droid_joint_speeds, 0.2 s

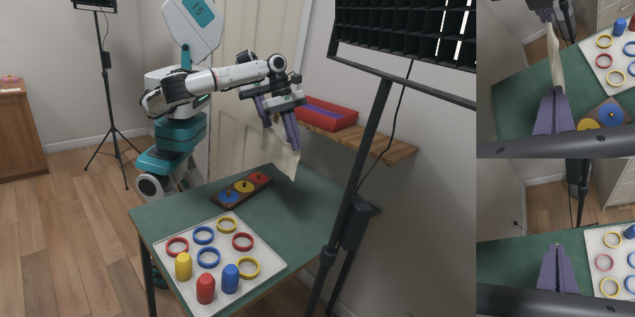R joints 124 42 -105 82 -94 89 90, 606 -322 359, 45 -24 -86, -75 -63 -21, 2. L joints 108 -3 -76 85 76 -82 36, 483 -176 360, 51 -36 -78, -75 -63 -20, 2. Torso joints 336. Base. Camera 623 -1126 723, -22 85 -48, 96 29 8

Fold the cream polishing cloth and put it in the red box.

[0.40, 0.05, 0.00, 0.02, 0.18, 0.22, 0.07, 0.99, 0.34, -0.10, 0.23, -0.20, 0.21, -0.26, -0.31, 1.00, -0.011, 0.000, 0.000, 0.00]
